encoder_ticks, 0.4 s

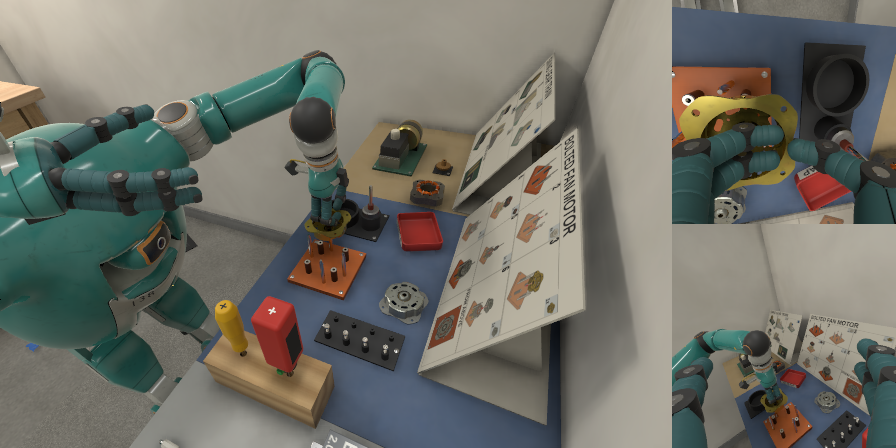R joints 91 77 -1 142 83 -55 144, 386 -54 1213, 53 84 -9, 83 -54 -16, 126, tips 0 -75 146, 12 74 147, -12 74 147. L joints 115 78 -67 122 -80 104 157, 440 239 907, 1 20 -98, 6 98 20, 4, tips 0 12 130, 12 -9 132, -12 -11 131. Torso joints 349. Base. Camera 697 -286 1387, -33 68 -66, 92 39 -6
3084,2928,2036,3666,2998,1425,3690,126,0,-75,146,12,74,147,-12,74,147,3355,2931,1287,3430,1133,3237,3838,4,0,12,130,12,-9,132,-12,-11,131,349,0,0,2048

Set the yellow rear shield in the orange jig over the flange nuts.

3079,2927,2038,3668,2996,1426,3690,126,0,-75,146,12,74,147,-12,74,147,3391,2871,1243,3404,1133,3213,3875,0,0,-5,116,12,9,120,-12,5,120,350,0,0,2048
